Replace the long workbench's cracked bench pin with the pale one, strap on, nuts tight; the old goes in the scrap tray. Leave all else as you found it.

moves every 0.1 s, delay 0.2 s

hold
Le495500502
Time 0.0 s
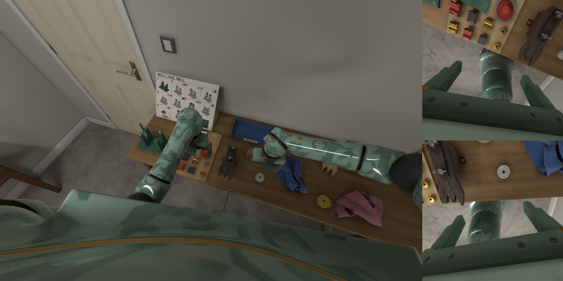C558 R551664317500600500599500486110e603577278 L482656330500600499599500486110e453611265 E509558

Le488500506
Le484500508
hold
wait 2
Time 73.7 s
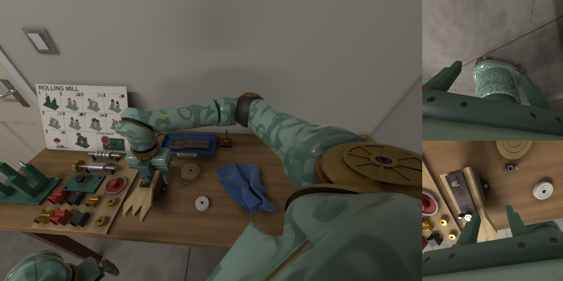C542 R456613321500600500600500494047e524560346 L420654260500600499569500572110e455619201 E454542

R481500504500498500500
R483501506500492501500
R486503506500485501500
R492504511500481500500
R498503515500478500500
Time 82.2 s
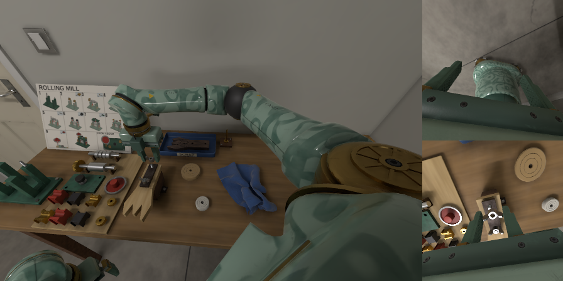C542 R446607340501600500600499494036e519553346 L420654260500600499569500572110e455619201 E454542

hold
R500505498500500501500
R499510498
R499510499
R500508499
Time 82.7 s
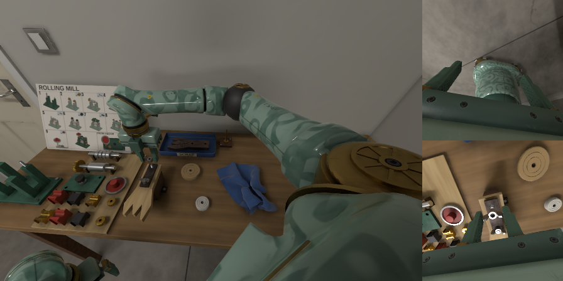C542 R445608340500600500600500494036e518554345 L420654260500600499569500572110e455619201 E454542

R501507499
R501506500
R500506500
R500506500
hold
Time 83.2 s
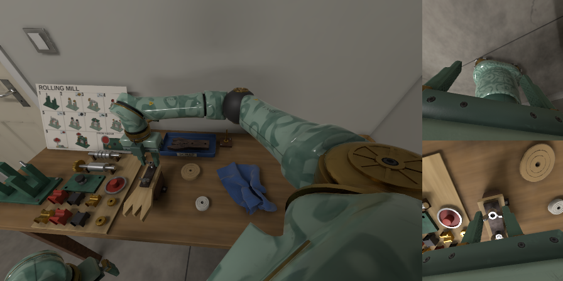C542 R445613340500600500600500494036e518556345 L420654260500600499569500572110e455619201 E454542

hold
hold
R500500499500500500511
hold
hold
hold
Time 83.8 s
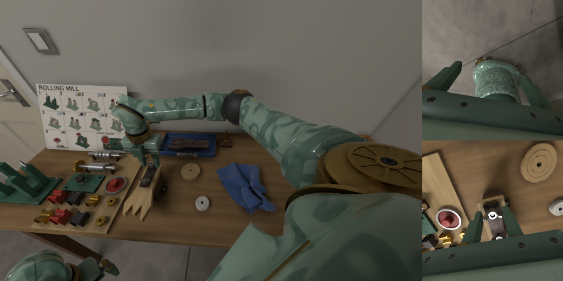C542 R445614340500600500600500494038e518557345 L420654260500600499569500572110e455619201 E454542

R501497496e501503499
R502495489
R504495486
R507496491
R507497505
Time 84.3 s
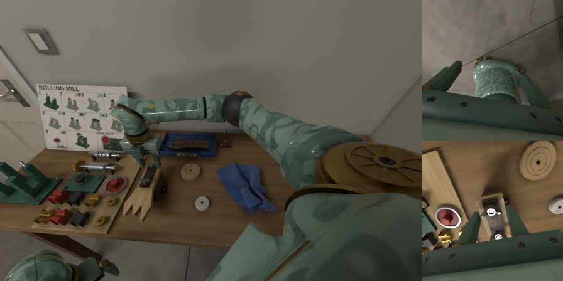C542 R445613338500600500600500494047e518558345 L420654260500600499569500572110e455619201 E454542

R505498522
R508499527
R516500522
R521500509
R522500495
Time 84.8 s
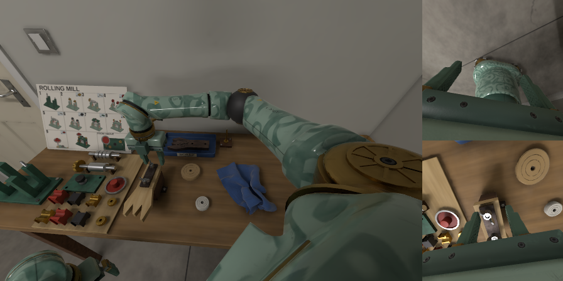C542 R449612343500600500600500494048e522557346 L420654260500600499569500572110e455619201 E454542

R517499483
R507500473
R495500472
R485500478
R480499491
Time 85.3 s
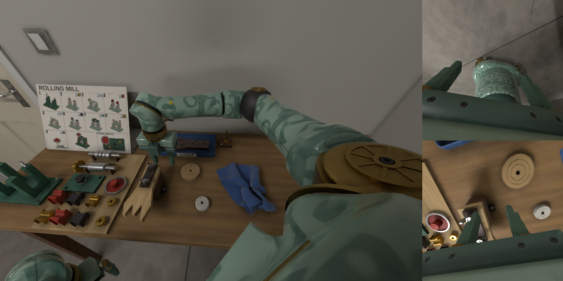C542 R457612339499600500600501494048e529557348 L420654260500600499569500572110e455619201 E454542

R479500504
R483500516e487503496
R492499526e496501499
R505500527
R516500521
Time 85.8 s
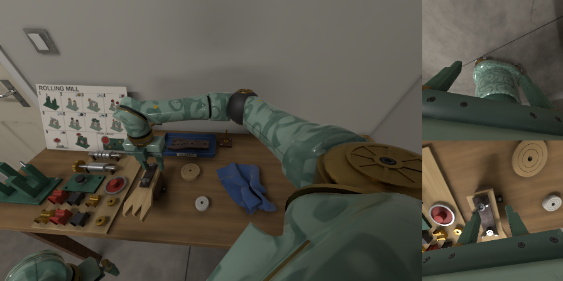C542 R448613337500600500600500494047e520558346 L420654260500600499569500572110e455619201 E454542

R521499509
R522499495
R517500483500500500500
R507500474
R495500473
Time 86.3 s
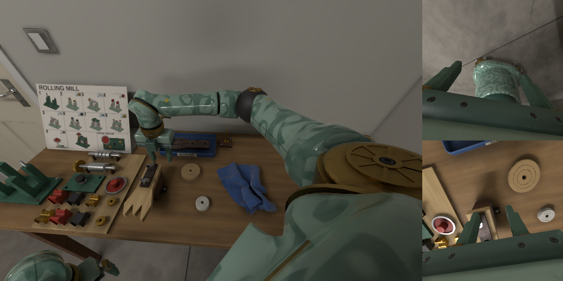C542 R455612344500600500600500494048e528557347 L420654260500600499569500572110e455619201 E454542

R485500478
R480499491
R479499504
R484500516
R492500525
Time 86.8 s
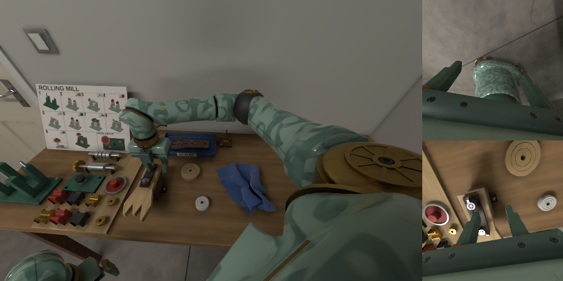C542 R452613334500600500600500494047e524558346 L420654260500600499569500572110e455619201 E454542

R504499527
R516500522
R522500509
R522500495
R517500483e515505502
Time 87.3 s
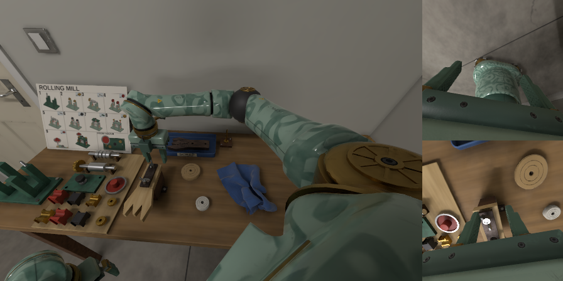C542 R450613344500600499600500494048e524556346 L420654260500600499569500572110e455619201 E454542

R507500473e504507499
R496500473
R485499479
R480500489
R480500500
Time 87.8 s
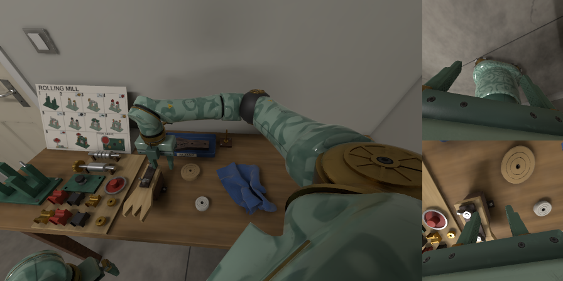C542 R456613336499600500600501494047e528559347 L420654260500600499569500572110e455619201 E454542

R483500505500495500500
R484501506500487501500
R489503509500482501500
R495504514500481500500
R499503513500473500500
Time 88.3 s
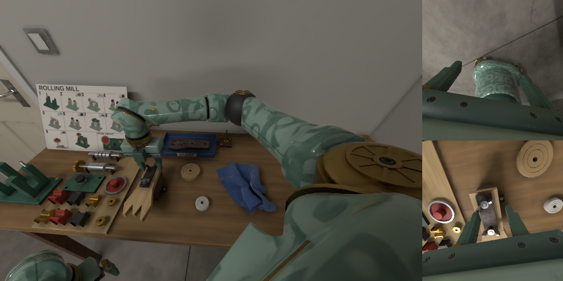C542 R446614335500600500600500503047e519558345 L420654260500600499569500572110e455619201 E454542

R500501506500459501500
R500500501500450501500e501492502
R501499500500447500500
R501499500500459500500
R500499500500480500500
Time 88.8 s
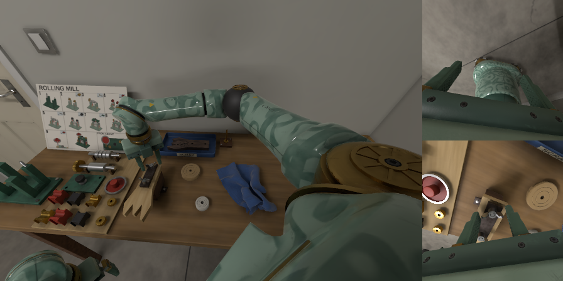C542 R445615340500600499578501562047e518554345 L420654260500600499569500572110e455619201 E454542

hold
hold
R500500500500501500460
R500500500500500500460
R501499499500500500460
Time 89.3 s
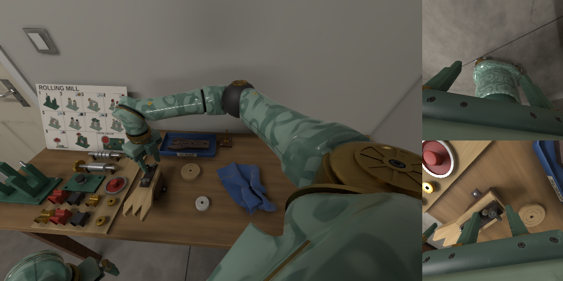C542 R445615340500600499550501587047e517552345 L420654260500600499569500572110e455619201 E454542

R501499500501501500492
R501499500500506500493
R501499500500516500493
R501499500500518500500
R501499500500511500500
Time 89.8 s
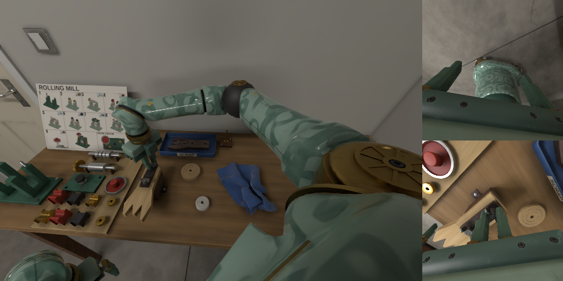C542 R445615340500600500552500585015e517552345 L420654260500600499569500572110e455619201 E454542

hold
hold
hold
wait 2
R501499500500508500500
R501499500500513500500
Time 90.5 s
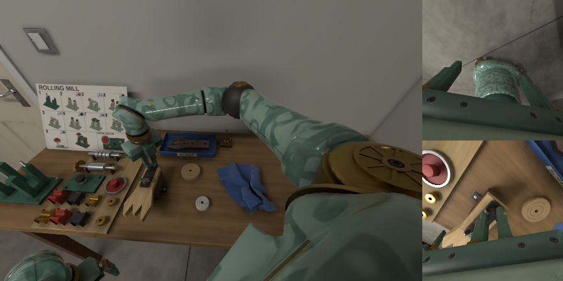C542 R445615340500600500564500577015e518552345 L420654260500600499569500572110e455619201 E454542

R501499500500510500500
hold
R501499500500504500500
hold
hold
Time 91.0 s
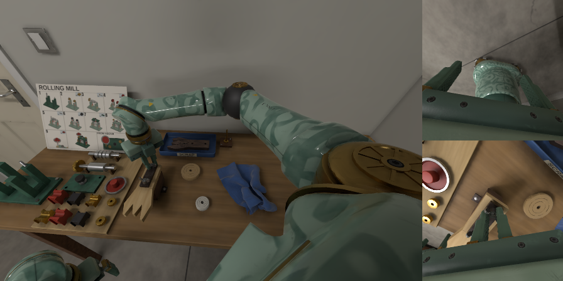C542 R445615340500600500571500571015e518553345 L420654260500600499569500572110e455619201 E454542

R501499500500503500533
hold
hold
hold
R500497499e499504499
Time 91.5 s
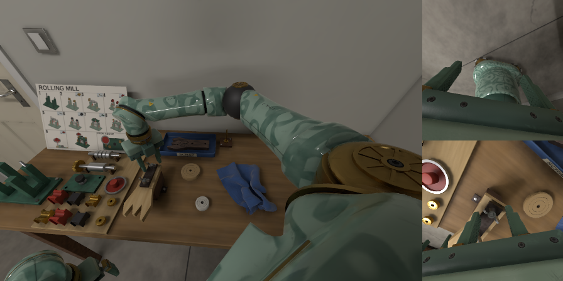C542 R445615340500600500572500569048e518553345 L420654260500600499569500572110e455619201 E454542

R500486499e499497500
R501474498500501500540
R505463493500507500540
R510458486500514500540
R514459480500517500522
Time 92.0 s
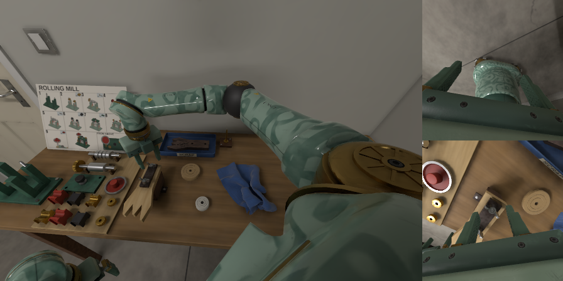C542 R445609340500600500573500568063e518551346 L420654260500600499569500572110e455619201 E454542

R517464476500518500500
R516471477499515499500
R513479483499511499500
R507488490500506500500
R503496496
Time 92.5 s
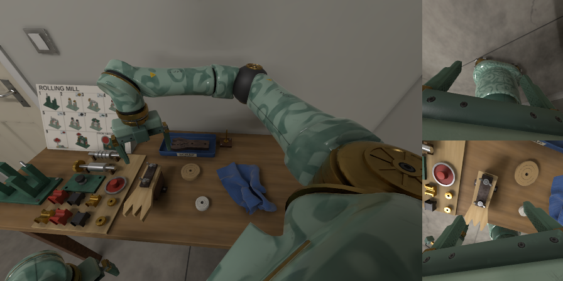C542 R452590330499600500590500544110e523542348 L420654260500600499569500572110e455619201 E454542

hold
hold
hold
hold
hold
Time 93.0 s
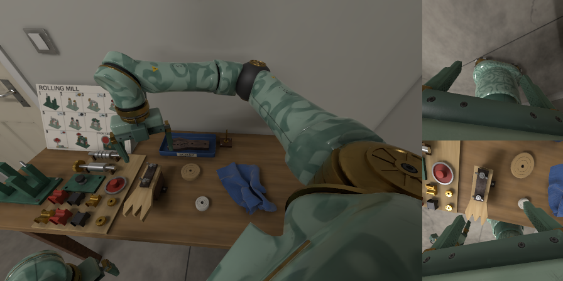C542 R454587327499600500592500540110e524541348 L420654260500600499569500572110e455619201 E454542

hold
hold
hold
hold
hold
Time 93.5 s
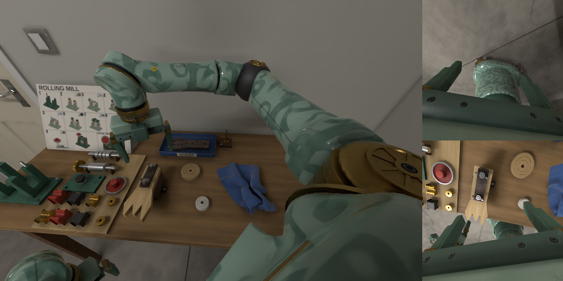C542 R454587327500600500592500540110e524541348 L420654260500600499569500572110e455619201 E454542

hold
hold
hold
hold
hold
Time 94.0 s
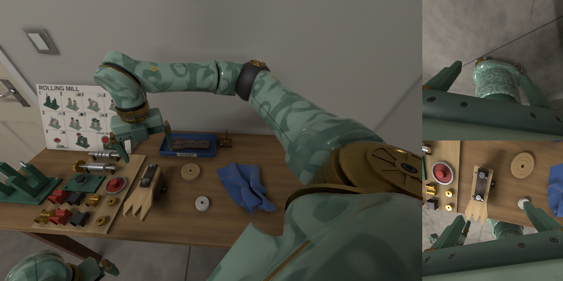C542 R454587327500600500592500540110e524541348 L420654260500600499569500572110e455619201 E454542

done
